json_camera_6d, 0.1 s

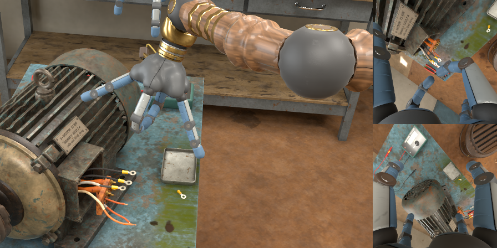R -72 -298 1530, -6 81 58, -5 58 -82, 195, tips 0 -110 179, 109 0 179, 0 109 179, -109 0 179. L -102 14 1269, -37 87 32, 27 -23 94, 15, tips 0 19 162, 144 0 159, 0 -15 161, -142 0 161. Camera 1076, 6 -81 -58
{"right": {"position": [-0.072, -0.298, 1.530], "rotation": [0.997, 0.081, -0.005, -0.051, 0.577, -0.815], "gripper": 0.195, "thumb": [0.000, -0.110, 0.179], "index": [0.109, 0.000, 0.179], "middle": [0.000, 0.109, 0.179], "ring": [-0.109, 0.000, 0.179]}, "left": {"position": [-0.102, 0.014, 1.269], "rotation": [-0.890, -0.432, 0.146, 0.266, -0.231, 0.936], "gripper": 0.015, "thumb": [0.000, 0.019, 0.162], "index": [0.144, 0.000, 0.159], "middle": [0.000, -0.015, 0.161], "ring": [-0.142, 0.000, 0.161]}}

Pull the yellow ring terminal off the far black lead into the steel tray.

{"right": {"position": [-0.072, -0.298, 1.530], "rotation": [0.997, 0.082, -0.005, -0.051, 0.577, -0.815], "gripper": 0.195, "thumb": [0.000, -0.110, 0.179], "index": [0.109, 0.000, 0.179], "middle": [0.000, 0.109, 0.179], "ring": [-0.109, 0.000, 0.179]}, "left": {"position": [-0.103, 0.033, 1.281], "rotation": [-0.858, -0.497, 0.127, 0.215, -0.125, 0.969], "gripper": 0.013, "thumb": [0.000, 0.018, 0.163], "index": [0.147, 0.000, 0.156], "middle": [0.000, -0.018, 0.162], "ring": [-0.147, 0.000, 0.157]}}
